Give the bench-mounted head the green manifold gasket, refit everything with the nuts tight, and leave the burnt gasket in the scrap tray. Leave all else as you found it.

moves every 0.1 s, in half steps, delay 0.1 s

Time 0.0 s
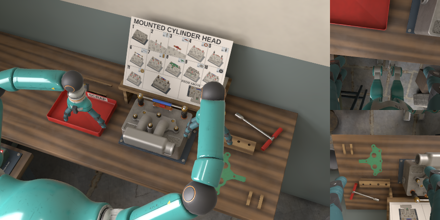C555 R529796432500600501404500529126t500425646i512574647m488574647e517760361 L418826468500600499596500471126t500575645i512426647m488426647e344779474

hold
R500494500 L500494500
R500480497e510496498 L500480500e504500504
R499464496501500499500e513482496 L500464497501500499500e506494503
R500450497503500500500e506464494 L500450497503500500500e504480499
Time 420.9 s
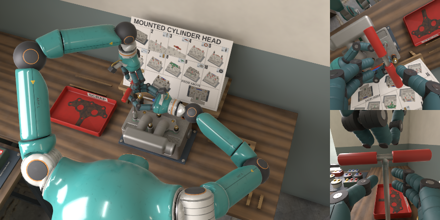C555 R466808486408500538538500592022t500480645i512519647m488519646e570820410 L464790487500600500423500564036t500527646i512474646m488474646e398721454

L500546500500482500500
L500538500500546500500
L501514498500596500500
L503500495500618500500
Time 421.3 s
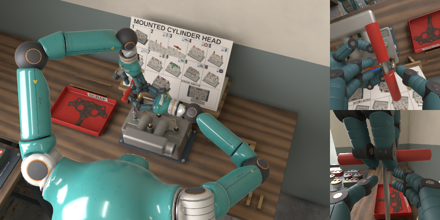C555 R466808486408500538538500592022t500480645i512519647m488519646e571820410 L464797487500600500441500581036t500527646i512474646m488474646e397725457

L502498493500622500500e490520515
L500498494500622500500
L500500494500622500500i500501500
L498500494500620500500
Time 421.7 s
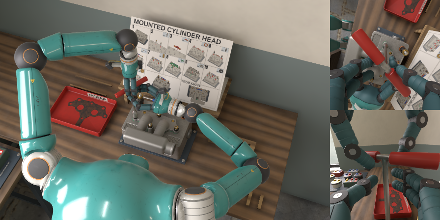C555 R466808486408500538538500592022t500480645i512519647m488519646e571820410 L465797486500600500537500593037t500527646i512473646m488474646e394730461

L496500495500620500500e487522514
L495500497500622500500
L495500497500622500500
L495500497500620500500i500502500e491520511
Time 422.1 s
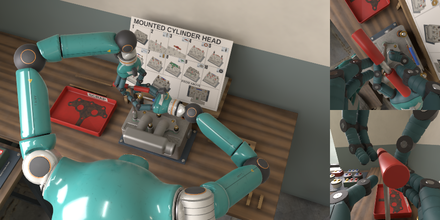C555 R466808486408500538538500592022t500480645i512519647m488519646e571820411 L464797485500600500592500539037t500527646i512473647m488474646e392735464

L494500500500620500500
L494500500500620500500
L494502502501620502500
L495500504501622502500e495520510
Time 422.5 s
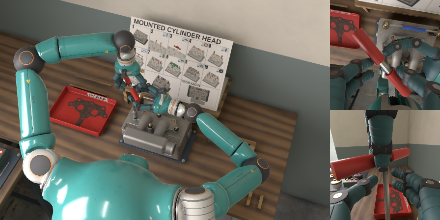C555 R466808486408500538538500592022t500480645i512519647m488519646e571820410 L462797485500600500588500453037t500527646i512474647m488474646e390740466

L497500503498606501500
L500498500500522500500
L504494499500432500500e504482491
L505478496500388500500
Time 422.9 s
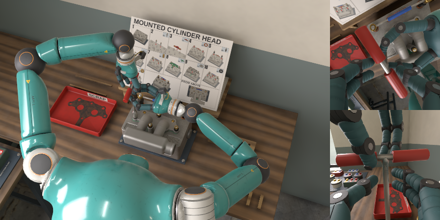C555 R466808486408500538538500592022t500480645i512519647m488519646e571820410 L462796485500600500578500437036t500527646i512475647m488474646e390741467

L507468496500378500500i500499500
L506472498500380500500e510468483
L504480501500380500500e507466479
L504490501500378500500e512470482
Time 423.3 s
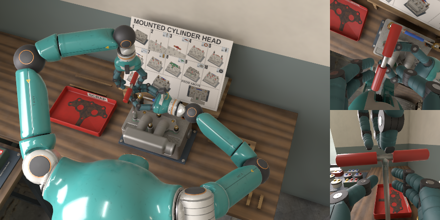C555 R466808486408500538538500592022t500480645i512519647m488519646e571820410 L463791485500600500598500522036t500527646i512474647m488474646e392734463

L507496502502378499500e512474484
L505500505500378500500
L504500505500380500500
L502498506500380500500e507474481
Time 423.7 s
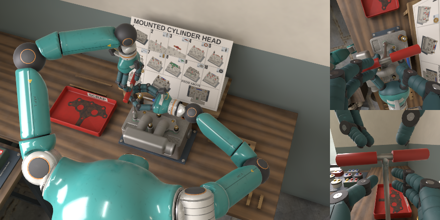C555 R466808486408500538538500592022t500480645i512519647m488519646e571820410 L464790486500600500544500590036t500527646i512474647m488474646e394729460

L502500506502380499500
L501500504502380499500
L499500504500380500500
L498500507499380498500e512474478
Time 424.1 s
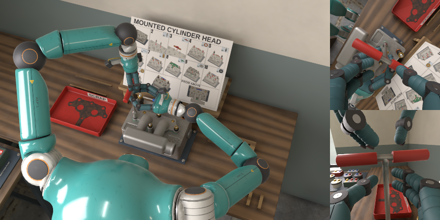C555 R466808486408500538538500592022t500480645i512519647m488519646e571820410 L465790487500600500457500590036t500527646i512474647m488474646e397724456

L495500505500386500500
L496500501500430500500
L498502501500474500500
hold
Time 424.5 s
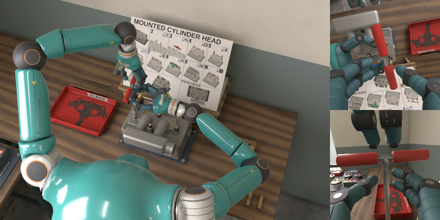C555 R466808486408500538538500592022t500480645i512519647m488519646e570820410 L464790487500600500416500555036t500527646i512474647m488474646e398720453

hold
L502526499
L502548499500508500500
L502538499500550500500
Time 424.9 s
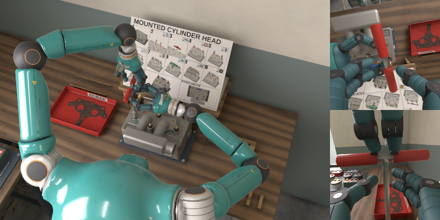C555 R466808486408500538538500592022t500480645i512519647m488519646e570820410 L464795487500600500418500557036t500527646i512474647m488474646e398722454

L504512499500596500500
L503500497500616500500e488522518
L503500495500620500500
L502500493500622500500
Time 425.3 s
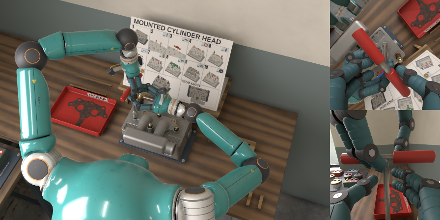C555 R466808486408500538538500592022t500480645i512519647m488519646e571820410 L465797487500600500482500598037t500527646i512473647m488474646e396727458

L498498494500620500500i500501500
L496500495500622500500e489520513
L496500495500620500500
L496500495500622500500
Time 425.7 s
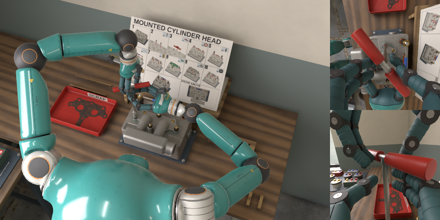C555 R466807486408500538538500592022t500480645i512519647m488519646e571820410 L464797485500600500566500576037t500527646i512473647m488474646e393732462

L495502497500622500500
L496500499500620500500e491522513
L494500500501620502500
L494500500501622502500i500502499
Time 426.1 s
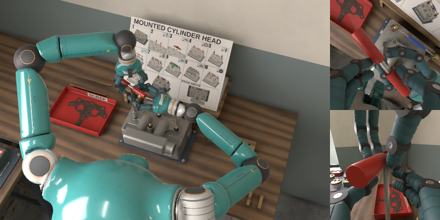C555 R466808486408500538538500592022t500480645i512519647m488519646e571820410 L463797485500600500600500496037t500527646i512473647m488474646e391737465

L494500502500622500500e491522511
L495500504498622501500
L497500503500604500500
L500498500500522500500
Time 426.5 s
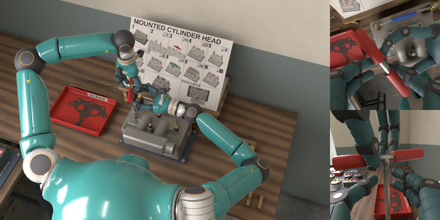C555 R466808486408500538538500592022t500480645i512519647m488519646e571820410 L462797485500600500562500422037t500527646i512474646m488474646e389742467

L503494497500432500500e501480489
L505480496500388500500
L505468496500378500500i500499501
L506470498500380500500e511464480
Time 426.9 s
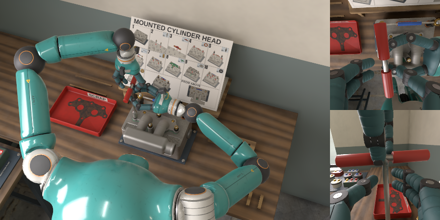C555 R466808486408500538538500592022t500480645i512519647m488519646e571820410 L463793485500600500597500477036t500527646i512475646m488474646e391737465

L506480500500380500500e511466480
L507490502500378500500e510472483
L505496503500378500500e510476485
L505498503500378500500
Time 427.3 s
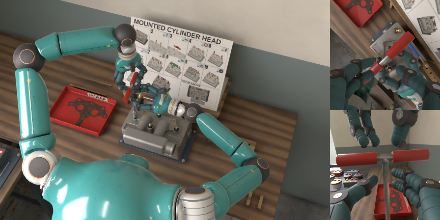C555 R466808486408500538538500592022t500480645i512519647m488519646e571820410 L464790485500600500578500562037t500527646i512473647m488474646e393731461

L504500505500380500500
L502504506500378500500e512476484
L502500506500380500500
L502498506502378499500
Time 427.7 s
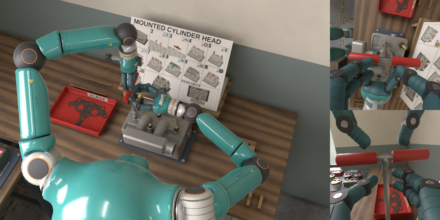C555 R466808486408500538538500592022t500480645i512519647m488519646e571820410 L465790486500600500501500600037t500527646i512473647m488474646e396726457

L498500507500378500500e512474478
L497500505500380500500
L497504503500388500500
L498526501500430500500
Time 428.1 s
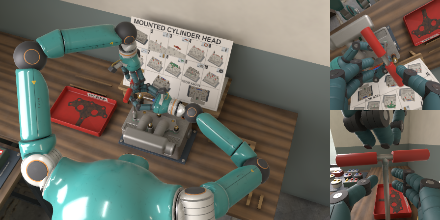C555 R466808486408500538538500592022t500480645i512519647m488519646e571820410 L464790487500600500423500564037t500527646i512473647m488474646e398720453

L498546501500482500500
L500536500500546500500
L503512497500596500500
L503500495500616500500e487522518
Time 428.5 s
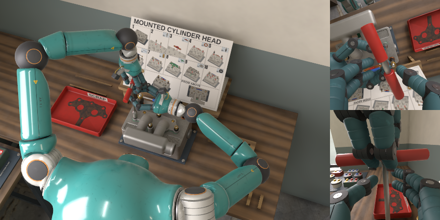C555 R466808486408500538538500592022t500480645i512519647m488519646e571820410 L464797487500600500441500581037t500527646i512474647m488474646e397724456

L502500493500620500500
L500500494500620500500
L499500496500622500500
L499500496500622500500i500501499e490522515
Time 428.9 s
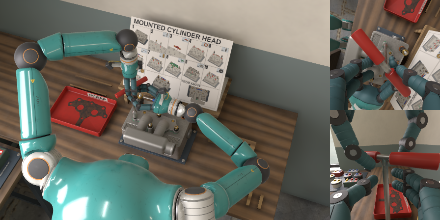C555 R466808486408500538538500592022t500480645i512519647m488519646e571820410 L465797486500600500526500596037t500527646i512473647m488474646e394730460

L498500494500622500500
L496500495500622500500
L495498497500620500500e487522512
L493500498501620502500
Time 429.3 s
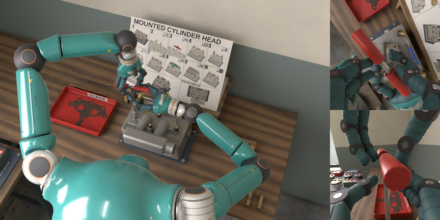C555 R466808486408500538538500592022t500480645i512519647m488519646e571820410 L464797485500600500592500539037t500527646i512473646m488474646e392735463

L494500500500620500500i500502500
L494504502498622501500e491524513
L494500502500622500500
L497498503500620500500
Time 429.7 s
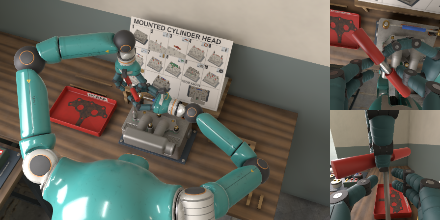C555 R466808486408500538538500592022t500480645i512519647m488519646e570820410 L463797485500600500588500453037t500527646i512474646m488474646e390739466

L495500504500614500500
L499500502500572500500e499508504
hold
hold
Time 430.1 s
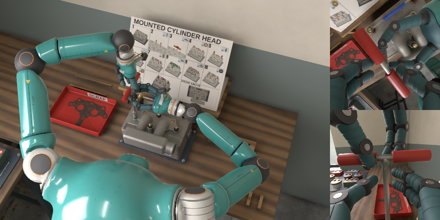C555 R466808486408500538538500592022t500480645i512519647m488519646e571820410 L462797486500600500551500414036t500527646i512474647m488474646e389742467

L500500500500500500500
Li500501500
L500500500500492500500i500501500
L501498498500450500500i500500501
L503494497500406500500i500499500
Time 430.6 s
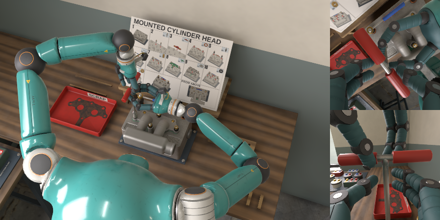C555 R466808486408500538538500592022t500480645i512519647m488519646e571820410 L462797486500600500557500418036t500527646i512475647m488474646e389741467

L505480496500384500500i500499500
L505466496500380500500e511462480
L505468496500378500500e512460478
L506480500500378500500e510464478
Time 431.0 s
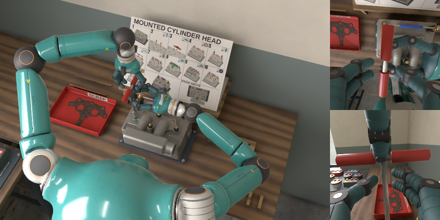C555 R466808486408500538538500592022t500480645i512519647m488519646e571820410 L463792485500600500599500488036t500527646i512474647m488474646e391735463

L507490502500380500500
L505500503500380500500
L505498503502378499500
L503500503500378500500
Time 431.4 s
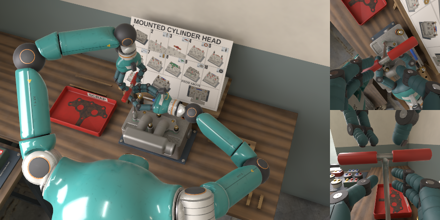C555 R466808486408500538538500592022t500480645i512519647m488519646e571820410 L464790485500600500571500570036t500527646i512474647m488474646e394729460

L504500505500378500500e513474482
L502500506500378500500
L500498506500380500500
L498502507500380500500e515476479
